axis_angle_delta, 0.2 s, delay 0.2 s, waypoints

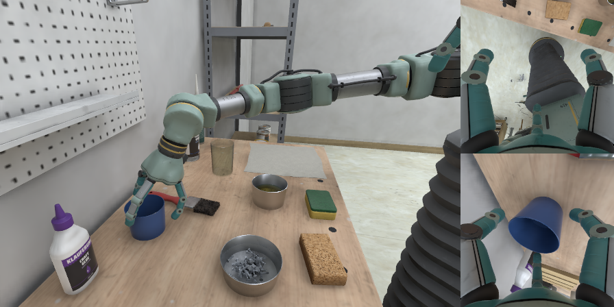R 708 -498 61, 40 -13 -91, -12 98 -19, 114, tips 0 -65 147, 56 33 147, -57 33 147. L 380 -55 395, 0 0 -100, 0 -100 0, 142, tips 0 82 147, 71 -41 147, -71 -41 147. Camera 808 2 415, -50 -76 -41, -84 55 1

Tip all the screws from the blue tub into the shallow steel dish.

right position: -3.6 1.2 7.9; rotation: 0.24 0.97 0.05 0.4; gripper: 11.5; thumb: 0.0 0.0 0.0; index: 0.0 0.0 0.0; middle: 0.0 0.0 0.0
left position: 0.0 0.0 0.0; rotation: -0.55 -0.82 -0.16 0.1
